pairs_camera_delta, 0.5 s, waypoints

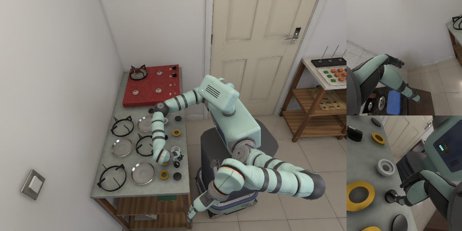R 18 269 1200, 10 67 73, 79 -50 36, 25, tips 13 21 105, 18 58 106, 3 59 105. L 97 323 692, 9 68 73, 86 -43 28, 81, tips 13 10 103, 18 -89 104, 3 -90 105. Base. Camera 1118, -9 -67 -73

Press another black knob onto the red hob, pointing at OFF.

R: position x=-1 y=+11 z=+13 rotation rx=+0.0 ry=+0.1 rz=+0.0 grip=+1 thumb thumb_x=+0 thumb_y=+0 thumb_z=+0 index index_x=+0 index_y=+0 index_z=+0 middle middle_x=+0 middle_y=+0 middle_z=+0 | L: position x=+0 y=+0 z=+0 | base forward=+0 left=+0 turn_left=+0.0
